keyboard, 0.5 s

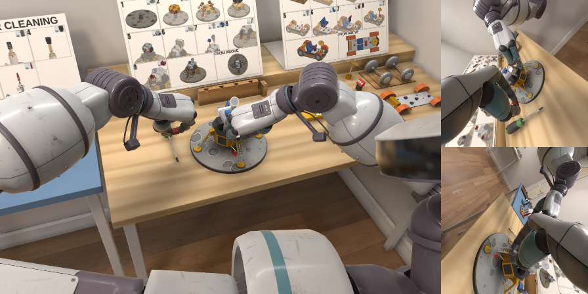R 64 632 691, -21 86 46, -96 -9 -26, 1, tips 22 42 153, 25 71 155, 9 55 79. L -97 611 688, -9 90 43, -92 9 -39, 1, tips 22 -44 153, 24 -74 154, 9 -55 78. Camera 1523, 2 70 72, 100 -3 0

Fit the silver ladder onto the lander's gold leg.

R> a2 f2 w3 k2 l1 x1 L> x1
